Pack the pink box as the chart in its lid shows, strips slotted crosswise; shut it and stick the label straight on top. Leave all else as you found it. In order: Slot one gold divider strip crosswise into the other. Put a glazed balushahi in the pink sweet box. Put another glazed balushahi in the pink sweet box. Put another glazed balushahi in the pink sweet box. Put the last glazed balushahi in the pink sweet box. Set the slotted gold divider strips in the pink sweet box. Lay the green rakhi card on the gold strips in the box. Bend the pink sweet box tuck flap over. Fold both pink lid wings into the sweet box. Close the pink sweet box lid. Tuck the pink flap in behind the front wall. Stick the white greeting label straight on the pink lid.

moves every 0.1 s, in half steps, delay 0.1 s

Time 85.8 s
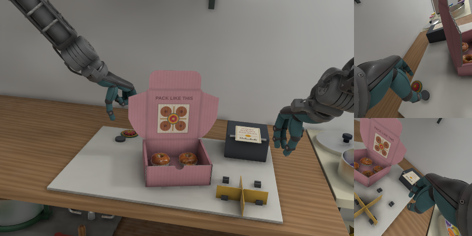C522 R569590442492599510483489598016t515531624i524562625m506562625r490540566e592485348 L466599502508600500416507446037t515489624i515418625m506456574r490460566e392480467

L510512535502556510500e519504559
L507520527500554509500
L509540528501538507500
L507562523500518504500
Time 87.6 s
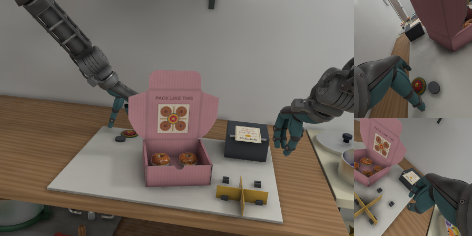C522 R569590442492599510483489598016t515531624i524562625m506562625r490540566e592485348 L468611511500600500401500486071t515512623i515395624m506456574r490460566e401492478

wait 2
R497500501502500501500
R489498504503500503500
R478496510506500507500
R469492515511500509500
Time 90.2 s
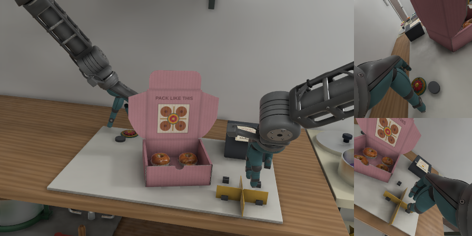C522 R550604427500600501514499599016t515531624i524562625m506562625r490540566e602498359 L468611511500600500401500486071t515512623i515395624m506456574r490460566e401492478

hold
hold
hold
R498512499498504499500t500499500i500501500m500501500 Lt500493501i500507501
R497524497499506497500 Lt500488501i500512501
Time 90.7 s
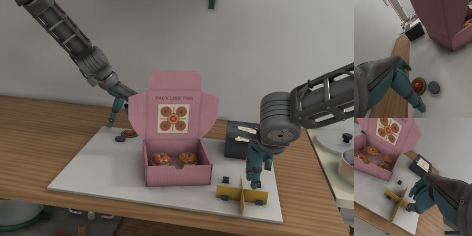C522 R550604427500600500514500599016t515531624i524562625m506562625r490540566e602498359 L468611511500600500401500486071t515512623i515395624m506456574r490460566e401492478

R496532498501506498500 Lt500486501i500512501
R498530499 Lt500488497i500507499
R500520500 Lt500489491i500508490
Lt500487483i500510485
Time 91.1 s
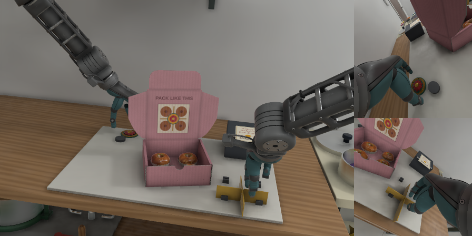C522 R549610426501600500518500598018t515530624i524563625m506563625r490540566e599501360 L468611511500600500401500486050t515497624i515409626m506456574r490460566e401492478

Li501511483
Lt500493492i501506493
Lt499497499i500502500m500500499r500500498
Lt501497499i501503499m499500500r499500500
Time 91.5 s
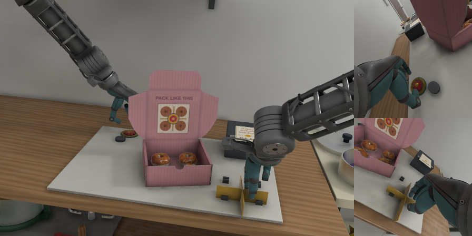C522 R549611426501600500518500598018t515530624i524563625m506563625r490540566e598501361 L468611511500600500401500486030t516484608i516422609m506456574r490460566e401492478

Lt500500499i500500499m500500499
Rt500502500i500499500m500499500 Lt500499499i500501498m500500498r500500498
Rt500505500i500495500m500495500 Lt500497499i500503498m501500497
Rt500505500 Lt501498499i501502499m500500501r500500501
Rt500505500i500495500m500495500 Lt501499499i500501499r500500502
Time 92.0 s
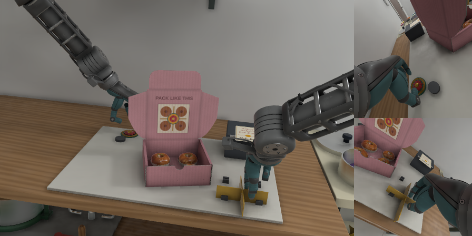C522 R549611426501600500518500598013t515533624i524561625m506561625r490540566e598501361 L468611511500600500401500486025t516481607i516425608m506456572r490460564e401492478

Rt500505500i500495500m500495500
Rt500504500i500495500m500495500
Rt500505500i500495500m500495500
Rt500505500i500495500m500499500
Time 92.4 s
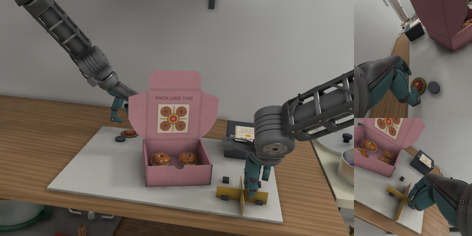C522 R549611426501600500518500598002t515538624i524555626m506555626r490540566e598501361 L468611511500600500401500486025t517481606i516425608m506456574r490460566e401492478

Rt500502499i499499499m500499499
Rt501505498i499497499m500497498r500500499
Rt501509496i498495497m500494497r500500497
Rt501510496
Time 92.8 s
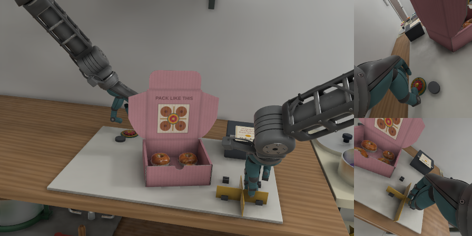C522 R549611426501600500518500598000t515540624i524554626m506555625r490540565e598501361 L468611511500600500401500486025t517481606i516425608m506456574r490460566e401492478

Rt501510496i498493497m499493497r500500497
Ri499494498r500500497
R497482501
R494456504r500500497 L500504500
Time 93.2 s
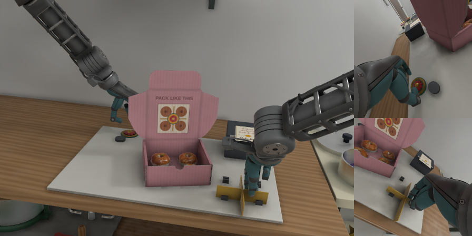C522 R549611427501600500518500598000t515541624i524553625m506553625r490540561e598501361 L468611511500600500401500486025t517481606i516425608m506456574r490460566e401492478

R484430510 L500506500
R475414521m500495498r500501497e507476484 L500506500
R457422536500496500500e511502505 L500506500
R439446551500488500500e493526521 L499506502
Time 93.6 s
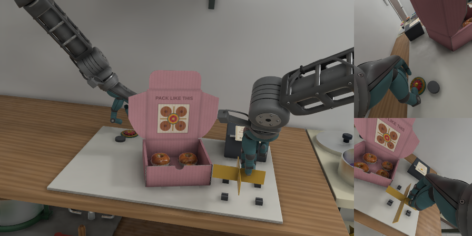C522 R545596429500600500518500598000t515540624i524553625m506553625r490541558e600497357 L468612511500600500401500486025t517481606i516425608m506456574r490460566e402492478

R425472563500482500500r500501498e467542529 L499506502
R417490566499480502500 L497506501
R417502566499480502500 L500506500
R418504568499482502500 L500506500
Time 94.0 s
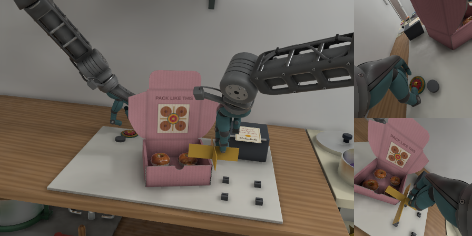C522 R530591442500600499505500600000t515540624i524553625m506553625r490542556e595504362 L468614511500600500401500486025t517481606i516425608m506456574r490460566e402494477

R419504566500482500500 L499506502
R423504564500482500500 L500506500
R442502546499486502500 L500506500
R468500527499492502500 L500506500
